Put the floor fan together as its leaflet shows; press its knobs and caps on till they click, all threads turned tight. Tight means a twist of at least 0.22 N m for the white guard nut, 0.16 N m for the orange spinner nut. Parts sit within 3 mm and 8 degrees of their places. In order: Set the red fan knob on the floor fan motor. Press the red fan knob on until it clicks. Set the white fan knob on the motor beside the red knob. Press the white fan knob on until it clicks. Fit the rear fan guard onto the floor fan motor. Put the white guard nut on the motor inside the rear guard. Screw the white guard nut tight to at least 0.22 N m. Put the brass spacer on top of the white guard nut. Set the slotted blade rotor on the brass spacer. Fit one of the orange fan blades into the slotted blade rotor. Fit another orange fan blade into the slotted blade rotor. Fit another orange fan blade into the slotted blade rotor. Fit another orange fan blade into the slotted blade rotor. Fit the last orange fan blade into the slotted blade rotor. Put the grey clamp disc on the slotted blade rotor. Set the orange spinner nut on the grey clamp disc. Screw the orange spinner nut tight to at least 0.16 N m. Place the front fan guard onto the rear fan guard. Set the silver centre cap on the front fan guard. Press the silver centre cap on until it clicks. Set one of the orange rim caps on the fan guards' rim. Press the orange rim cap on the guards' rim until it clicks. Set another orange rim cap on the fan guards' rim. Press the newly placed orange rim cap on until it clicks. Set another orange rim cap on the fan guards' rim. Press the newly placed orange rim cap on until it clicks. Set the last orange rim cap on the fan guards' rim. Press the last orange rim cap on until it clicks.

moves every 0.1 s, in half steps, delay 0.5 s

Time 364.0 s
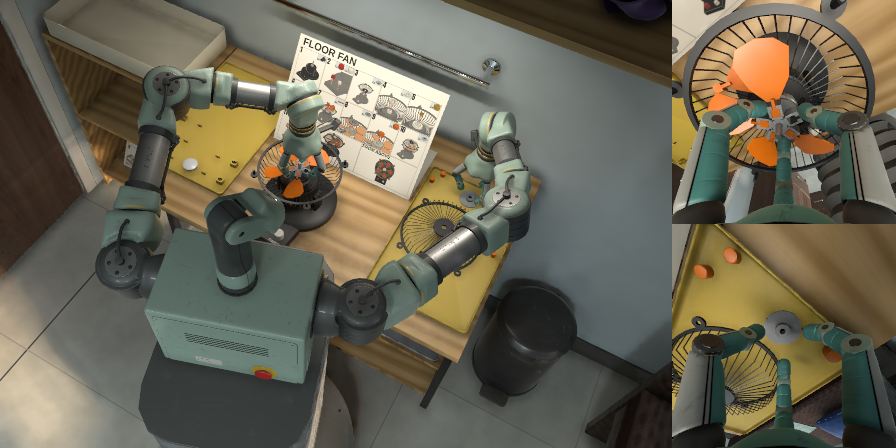C556 R611833499500600500594500466050t500467647i529516646m472516647e602759430 L499809493500600500588500452039t500526646i526486647m477487646e430739483

L500490497500496500500
L498486499500492500500i485508494
L498486499500482500500
L498490499500468500500
L498496499500448500500
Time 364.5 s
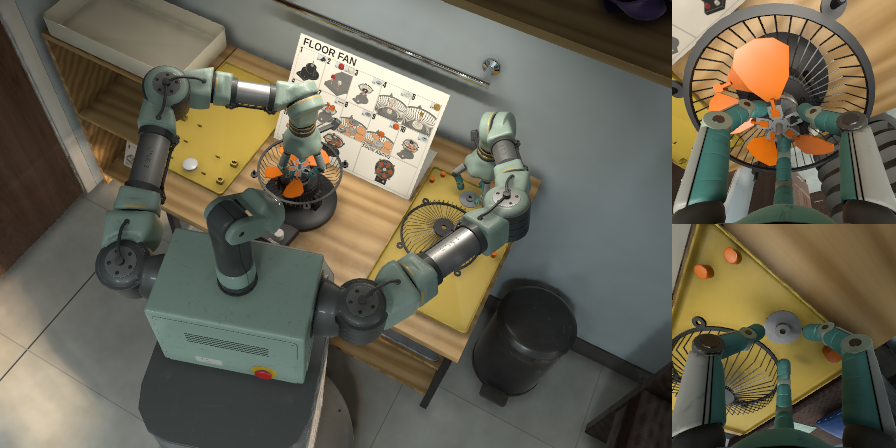C556 R611833499500600500594500466050t500467647i529516646m472516647e602759430 L499809493500600500588500452038t500525646i526486647m477487646e430739483

L499498502500432500500
L499498502500418500500
L498498503500408500500
L498496503501404498500t500491497i483509493m512508495
L495498504501402498500t500490497i482510492m513509494
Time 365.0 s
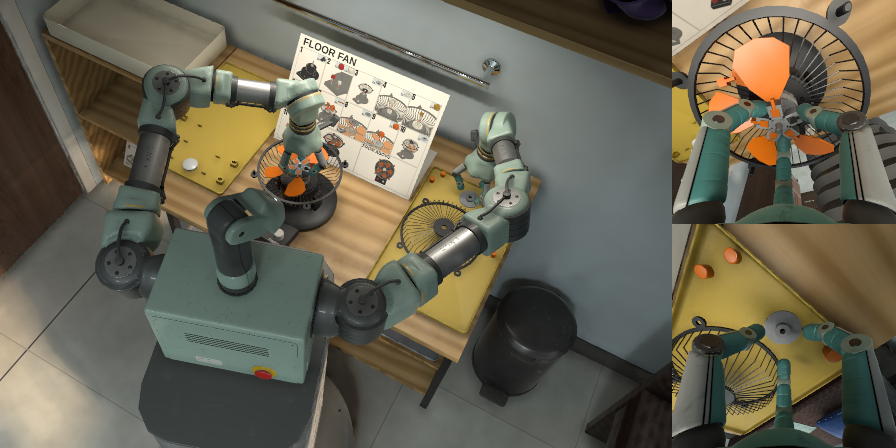C556 R611833499500600500594500466050t500467647i529516646m472516647e602759430 L499807494500600500592500461038t500525646i526486647m477487646e430738483

L496496502500404500500t500489496i480511491m515510493e499520504
L494498501500408500500
L496498502500414500500
L494498501500420500500
L494498501500432500500
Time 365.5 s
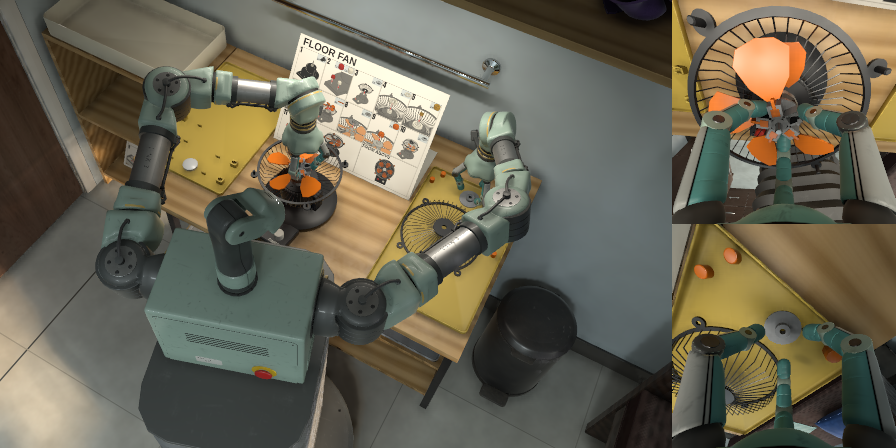C556 R611833499500600500594500466050t500467647i529516646m472516647e602759430 L499807494500600500598500521038t500525646i526486647m477487646e430740483

L496500499500444500500
L496502499500462500500t500493497i486509493m510505496
L497504498
L497504498
L498504499
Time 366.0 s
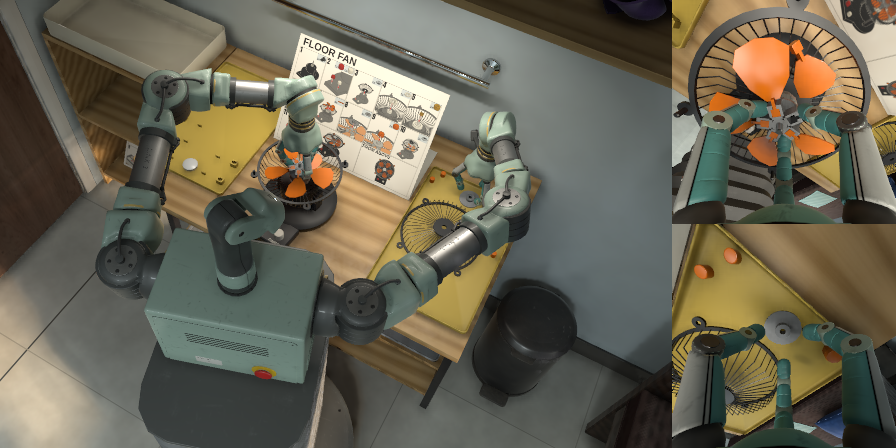C556 R611833499500600500594500466050t500467647i529516646m472516647e602759430 L499807495500600500562500578038t500526646i525486647m477487646e429743484

hold
L498500499
hold
hold
Lt500496499i492504497m505503498
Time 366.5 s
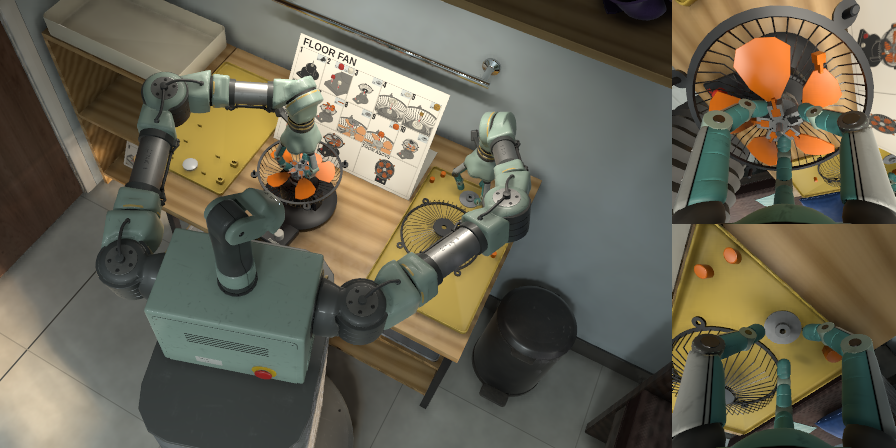C556 R611833499500600500594500466050t500467647i529516646m472516647e602759430 L498808495500600500539500592038t500526646i526487647m477487646e428745485

Lt500501500i499500500m501500500
Lt500502500i501499500m499499500
Lt500503500i503499500m498499500
Lt500503500i504498500m496498500
L497498498t500508500i507496500m492496500
Lt500508500i505496499m491495500
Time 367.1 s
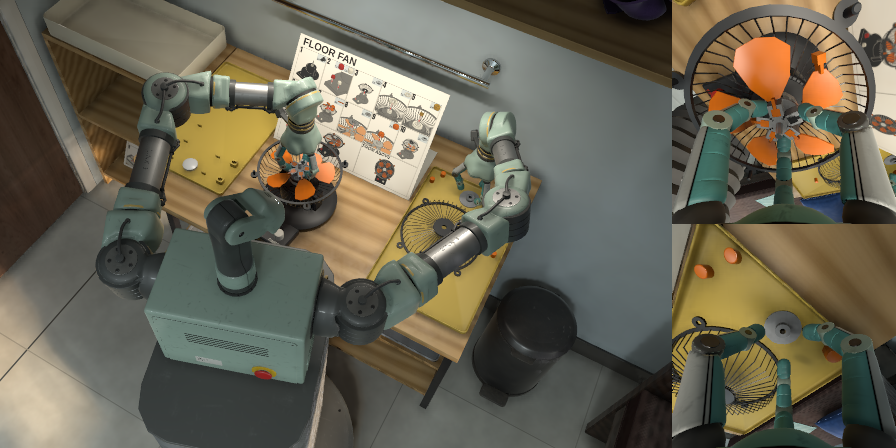C556 R611833499500600500594500466050t500467647i529516646m472516647e602759430 L498809496500600500539500592039t500526646i526487647m477487646e428745485

Lm494496500
hold
hold
L497488498i500499500
L497470498
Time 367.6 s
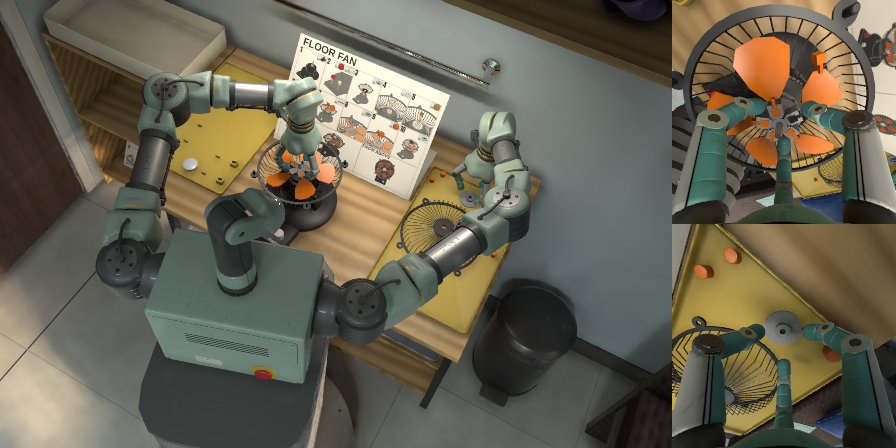C556 R611833499500600500594500466050t500467647i529516646m472516647e602759430 L498809496500600500539500592052t500533646i531484647m472484646e428745485

L498454499
L497446500
L499452512500512500500
L504464532500534500500
L506480559500562500500
L510492581500584500500
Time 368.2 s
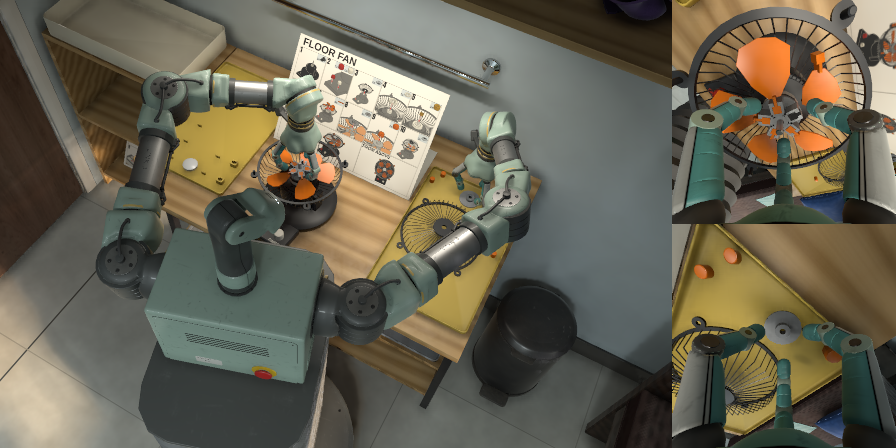C556 R611833499500600500594500466050t500467647i529516646m472516647e602759430 L498806496500600500539500592060t500537646i533481646m467481646e428744485

L512498593501596498500
L512498595501600498500
L512502588501594498500
L509512573503580500500
L505526551503562500500
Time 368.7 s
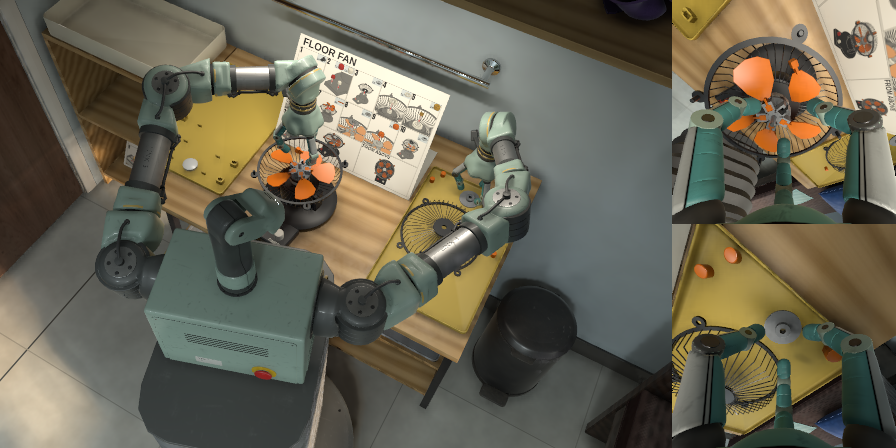C556 R611833499500600500594500466050t500467647i529516646m472516647e602759430 L499799502500600499559501581060t500537646i533481646m467481646e431738483

L500540530503544500500
L499546514501528498500
L496546505
L497534500
hold
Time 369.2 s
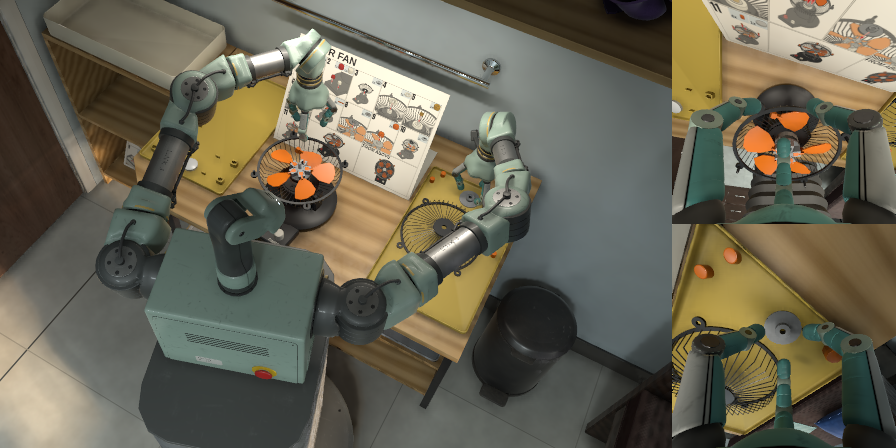C556 R611833499500600500594500466050t500467647i529516646m472516647e602759430 L502800522500600499597500525060t500537646i533481646m467481646e443739481

L498504496
hold
L496498495500500500500
hold
L495500496
